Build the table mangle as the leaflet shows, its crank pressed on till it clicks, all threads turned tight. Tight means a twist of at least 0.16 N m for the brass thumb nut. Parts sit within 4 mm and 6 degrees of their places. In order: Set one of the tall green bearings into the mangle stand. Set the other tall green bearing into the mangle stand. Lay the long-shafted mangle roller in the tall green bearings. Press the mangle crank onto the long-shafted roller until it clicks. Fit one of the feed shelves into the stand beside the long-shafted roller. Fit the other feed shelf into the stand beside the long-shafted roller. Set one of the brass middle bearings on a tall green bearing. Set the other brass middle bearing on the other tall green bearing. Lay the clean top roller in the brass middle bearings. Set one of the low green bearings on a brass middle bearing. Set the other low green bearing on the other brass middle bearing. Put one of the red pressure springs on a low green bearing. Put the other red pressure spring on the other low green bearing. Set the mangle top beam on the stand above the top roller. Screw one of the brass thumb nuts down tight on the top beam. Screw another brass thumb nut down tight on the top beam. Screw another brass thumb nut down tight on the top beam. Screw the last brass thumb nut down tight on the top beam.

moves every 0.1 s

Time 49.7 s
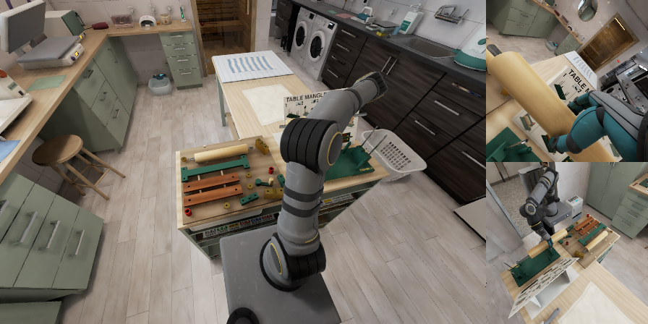C552 R577601381500600500477500597042t513511605i517566605m503567605e529551302 E487552

R564500485500501500500
R563503485
R558513486
R550524488
R533537492
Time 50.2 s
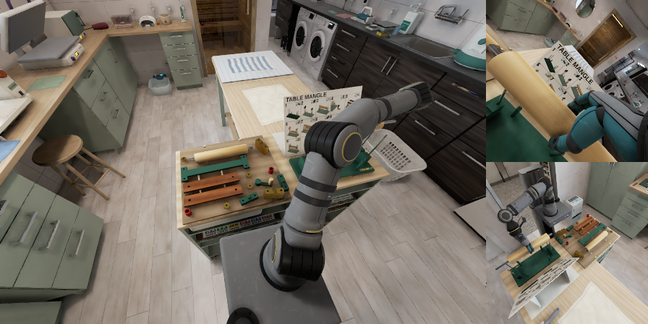C552 R604606375500600500478500597042t513511605i517566605m503567605e545560311 E487552

R516545496t501531491m501489497e510514511
R504550499e502513512
R500552500
R499550500
R499545500
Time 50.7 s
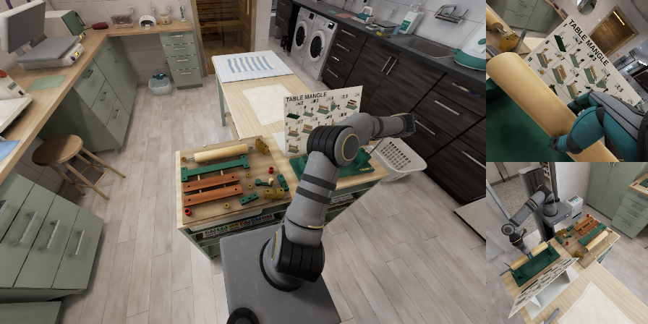C552 R608629374500600500478500598042t512511605i517566605m503567605e549566315 E487552

R499530499
R500515499
hold
hold
R499497500
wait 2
